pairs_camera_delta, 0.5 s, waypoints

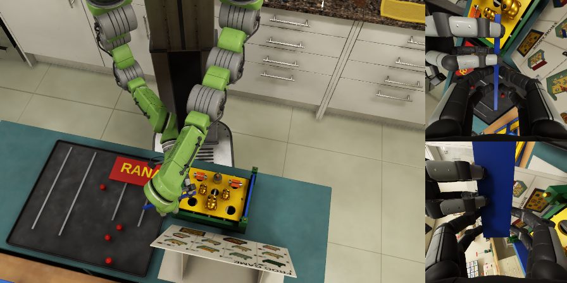R -91 172 1237, 28 93 -23, -8 26 96, 47, tips 18 -31 146, 18 32 146, -18 32 146, -18 -31 146. L -145 186 1203, -8 26 96, 29 93 -23, 6, tips 18 12 147, 18 -11 147, -18 -11 147, -18 11 147. Base. Camera 1363, 0 -51 -86

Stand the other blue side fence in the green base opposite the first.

R: rotation rx=-0.1 ry=-0.1 rz=+0.0 grip=+3 thumb thumb_x=+0 thumb_y=-2 thumb_z=+0 index index_x=+0 index_y=+2 index_z=+0 middle middle_x=+0 middle_y=+2 middle_z=+0 ring ring_x=+0 ring_y=-2 ring_z=+0 | L: position x=+1 y=+0 z=-1 rotation rx=-0.3 ry=+0.1 rz=+0.3 grip=-6 thumb thumb_x=+0 thumb_y=-34 thumb_z=-21 index index_x=+0 index_y=+44 index_z=-34 middle middle_x=+0 middle_y=+44 middle_z=-33 ring ring_x=+0 ring_y=-43 ring_z=-33 | base forward=+0 left=+1 turn_left=+0.0
